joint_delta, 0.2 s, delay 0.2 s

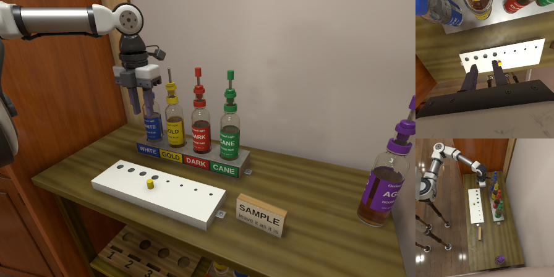R joints -77 102 86 120 78 88 134, 643 115 216, 1 1 -100, 5 -100 -1, 33. Torso joints 646. Base. Camera 176 -319 457, 78 40 -48, 44 -90 -4

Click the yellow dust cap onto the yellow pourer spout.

R484456590622597437402500 B500500500
